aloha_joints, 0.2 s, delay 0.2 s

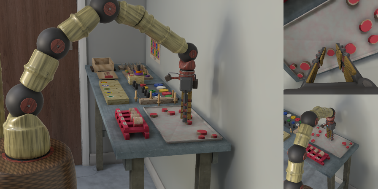R joints 1 30 18 75 0 57 38, 710 -15 38, 0 0 -100, 63 77 0, 36. Torso joints 81. Base. Camera -275 -1408 600, 47 84 -27, 88 -48 1
[0.023, 0.516, 0.313, 1.309, 0.001, 0.999, 0.662, 0.27, 0.081, 0.000, 0.000, 0.000]

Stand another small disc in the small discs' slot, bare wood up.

[0.024, 0.524, 0.321, 1.312, 0.000, 0.980, 0.662, 0.21, 0.081, 0.000, 0.000, 0.000]
